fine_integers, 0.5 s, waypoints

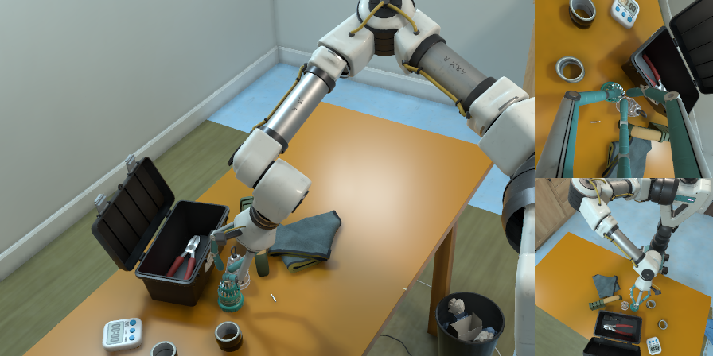R 617 -116 101, 50 -4 -86, 35 -90 25, 11, tips 0 -12 198, 10 6 197, -10 6 197. Camera 132 695 1058, 33 -72 -62, -93 -35 -9
61720,-11555,10140,28250,6235,7441,1114,0,-1200,19765,1019,618,19739,-1036,605,19736

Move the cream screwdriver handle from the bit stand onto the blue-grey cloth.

61797,-11654,8986,28258,6249,7331,1884,0,-1452,19963,1375,738,19914,-1356,827,19912
